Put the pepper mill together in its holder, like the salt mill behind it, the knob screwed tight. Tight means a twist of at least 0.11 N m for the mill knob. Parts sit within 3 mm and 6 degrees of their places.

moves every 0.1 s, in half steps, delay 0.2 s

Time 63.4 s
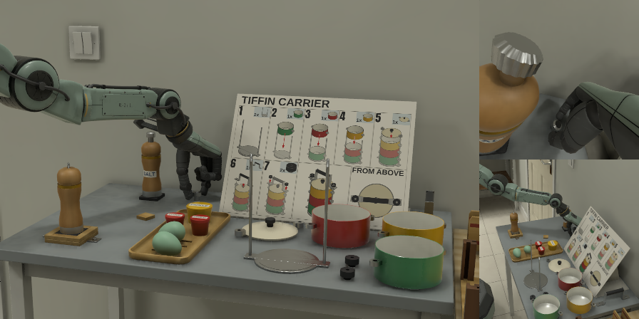C513 R476613670500600500571500570014t519532649i521578650m508552589r487548580e400538584

Rt500504500i500495500
Rt500504500i501494500
Rt500503499i501495499m500500499r500500499
Rt501509497i502490496m500500497r500500497
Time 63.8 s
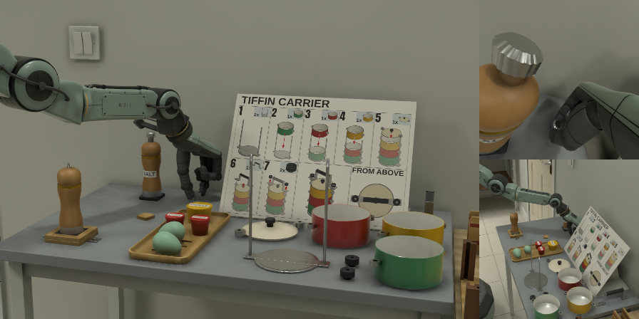C513 R476613670500600500571500570009t520536649i521574651m508552590r487548580e400538584

Rt501515495i502485494m500499496r500500496
Rt501517495i502485494m500500496
Ri502485495m500500496r500500496
Rm500500496
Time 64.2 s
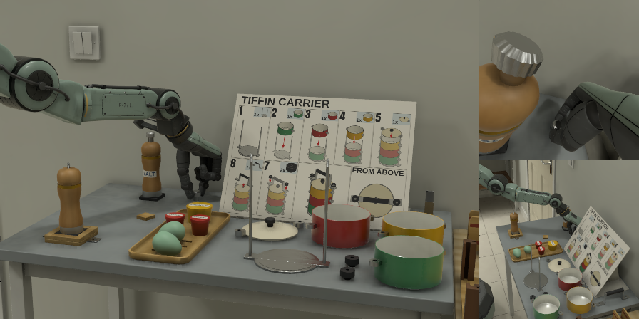C513 R476614670500600500571500570007t519536648i521572650m508552587r487549577e400538584

Rm500500496r500500497
Rt502516495m500500496r500500497
hold
Rm500500496r500501497
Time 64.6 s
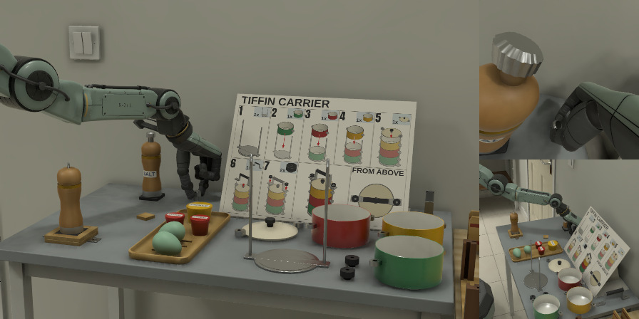C513 R476613670500600500571500570007t519537648i521572650m508552581r487549573e400538584

R500490500e500490500
R500474500t502515496m500501497r499501497e500474500
R500460500e500464500
R498450499e496466498
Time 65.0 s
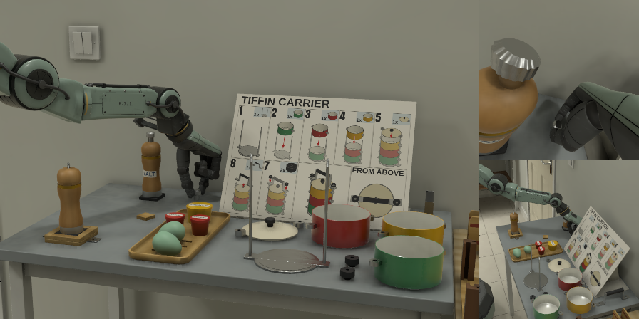C513 R476611670500600500571500570006t519537648i521572650m508553577r487550570e400535584

R498450499m500501499r500502499e496466498
R498458499e500460500
R500462500e500458500
R500464500e502460501
